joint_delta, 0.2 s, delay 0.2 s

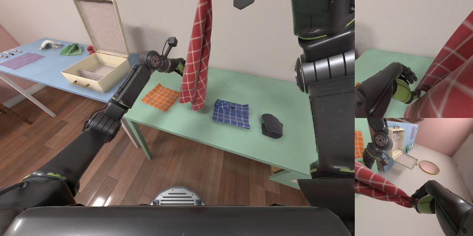R joints 101 21 -45 99 47 -90 -35, 549 -78 716, 88 -31 -35, 33 94 0, 0, tips 16 49 123, 21 56 127, 4 51 126, -13 47 122, -27 49 110. L joints 61 8 -38 73 58 -61 47, 624 -70 388, -11 -75 -65, -99 15 -1, 24, tips 15 -28 124, 21 -67 125, 4 -67 125, -13 -66 121, -28 -68 109. Torso joints 396. Base. Head 0 52. Camera 99 0 720, 61 0 -79, 0 -100 0

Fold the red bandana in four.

R500500500500500500500500t504529483i497474489m502489494r500501500l500501500 L509487498474508508479499t500500500i500501500m500500500r500499500l500499500 B500500500
